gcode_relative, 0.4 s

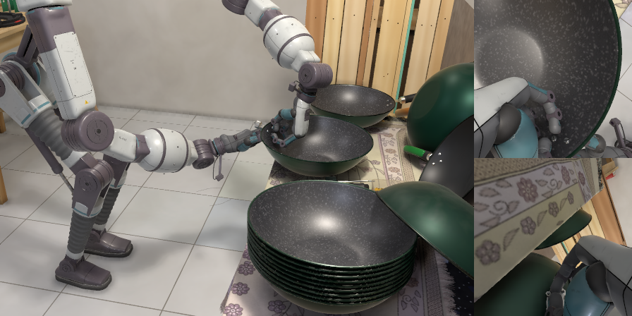R 679 90 624, 83 -23 50, 31 95 -9, 0, tips 24 47 133, 27 68 135, 9 54 85. L 690 91 625, -80 23 -55, -50 24 83, 0, tips 13 -49 133, 37 -67 135, 9 -55 92. Base. Camera 923 -1478 1347, -20 87 -46, 97 23 2

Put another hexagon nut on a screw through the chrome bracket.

T1 G91 G1 X0.0 Y0.0 Z0.0 A0.0 B0.0 C0.0 S0.5
T2 G91 G1 X0.0 Y0.0 Z0.0 A0.0 B0.0 C0.0 S2.9
T2 M100 (thumb) 11.9 4.9 0.0
T2 M100 (index) -10.5 -4.8 -0.1
